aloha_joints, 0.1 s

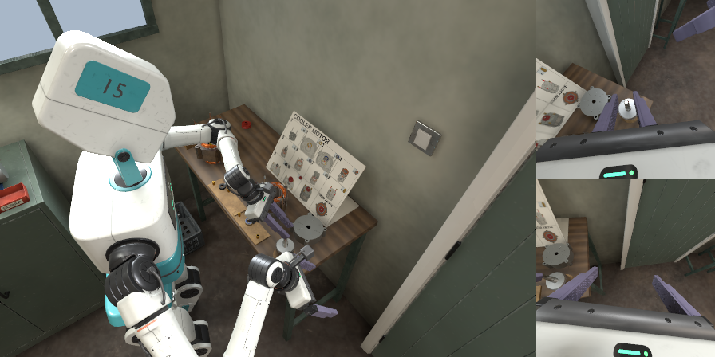R joints 34 57 -19 131 -128 95 41, 490 -297 1021, 61 3 -79, 4 -100 0, 128. L joints 71 21 -78 116 -137 80 57, 474 -56 971, 52 -36 -77, -57 -82 0, 35. Torso joints 383. Camera 243 -632 1891, 19 65 -73, 96 -28 0
[1.240, 0.362, -1.367, 2.029, -2.389, 1.396, 0.988, 0.27, 0.591, 1.000, -0.336, 2.283, -2.234, 1.652, 0.724, 1.00, 0.383]

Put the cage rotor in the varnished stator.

[1.197, 0.371, -1.399, 2.019, -2.444, 1.358, 0.991, 0.27, 0.592, 1.000, -0.336, 2.283, -2.234, 1.652, 0.724, 1.00, 0.383]
